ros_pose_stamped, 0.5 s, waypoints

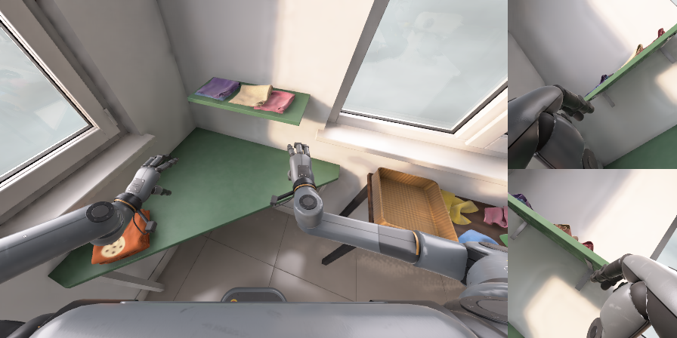R 541 -138 1059, 73 -4 -68, 68 -5 73, 96, tips 17 -13 122, 29 105 124, 6 107 125, -18 107 121. L 476 287 1061, 69 -17 -71, -69 16 -71, 96, tips 17 13 122, 29 -105 124, 6 -107 124, -18 -107 121. Base. Head 0 50. Camera 127 0 1522, 64 0 -77, 0 -100 0
right_pose: {position: {x: 0.5407, y: -0.1383, z: 1.0588}, orientation: {x: 0.670, y: 0.625, z: 0.277, w: 0.288}}
right_gripper: {position: 0.0960}
right_thumb: {thumb_x: 0.0167, thumb_y: -0.0129, thumb_z: 0.1218}
right_index: {index_x: 0.0289, index_y: 0.1047, index_z: 0.1239}
right_middle: {middle_x: 0.0056, middle_y: 0.1068, middle_z: 0.1248}
right_ring: {ring_x: -0.0180, ring_y: 0.1068, ring_z: 0.1208}
left_pose: {position: {x: 0.4760, y: 0.2868, z: 1.0607}, orientation: {x: -0.572, y: 0.725, z: -0.303, w: 0.235}}
left_gripper: {position: 0.0960}
left_thumb: {thumb_x: 0.0167, thumb_y: 0.0130, thumb_z: 0.1218}
left_index: {index_x: 0.0290, index_y: -0.1053, index_z: 0.1237}
left_middle: {middle_x: 0.0056, middle_y: -0.1069, middle_z: 0.1243}
left_ring: {ring_x: -0.0180, ring_y: -0.1073, ring_z: 0.1214}
base: {forward: 0.0000, left: 0.0000, turn_left: 0.000}
head: {pan: 0.001, tilt: 0.881}

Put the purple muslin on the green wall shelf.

finished: true
